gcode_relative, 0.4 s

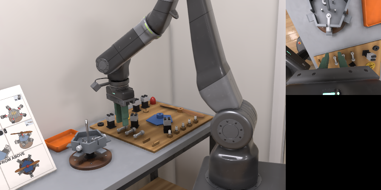R 449 -91 921, 0 1 -100, 82 -57 -1, 29. Base. Camera -27 988 1424, 32 -89 -33, -94 -32 -6

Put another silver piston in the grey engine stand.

G91 G1 X-38.1 Y-67.6 Z-27.3 A-0.3 B0.0 C9.1 S28.6
